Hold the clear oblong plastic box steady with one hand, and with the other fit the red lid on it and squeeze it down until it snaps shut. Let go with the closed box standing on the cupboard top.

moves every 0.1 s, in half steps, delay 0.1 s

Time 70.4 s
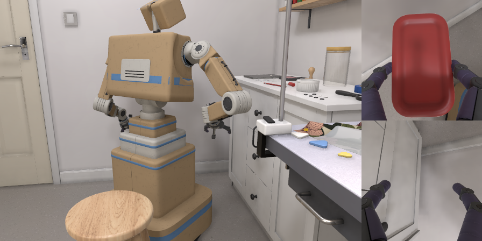C514 R549601622525559577405501530107t500438646i500562647e552542520 L411637724521584549592500461091t500554646i500447647e391563635

R500454500e497458498 L500454500e501458498
R500454500499500502500e497456498 L498454499e501456498
R498452499e500454497 L500454497e502456497
R500452497e500456497 L500452497e502456497
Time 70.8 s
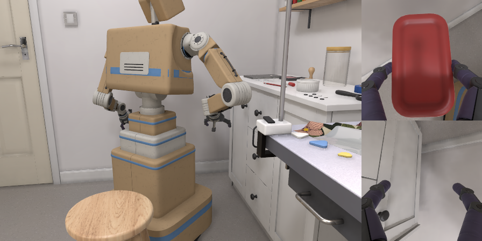C514 R549593622525559576405501530107t500438646i500562647e551533519 L411629725521584549592500460091t500554646i500447647e391554635

R498452499e498456496 L500452500e501458498
R500454500e497458498 L498454499e501458498
R498456499e497458498 L498454499e503458500
R498456499e497458498 L498456499e504458498
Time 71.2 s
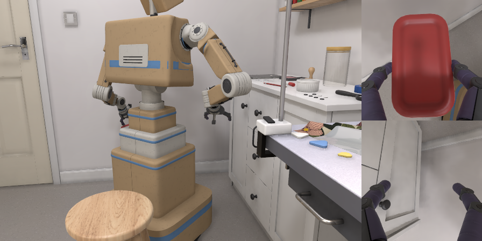C514 R549583622525560576405500530107t500438646i500562647e550524519 L411619724521584549592500461091t500554646i500447647e391545634

R498454499e497458498 L500454500e503458500
R500454500e497456498 L498454499e504458498
R500454500e497456498 L498454499e504458498
R498452499e497456498 L498452499e503456500
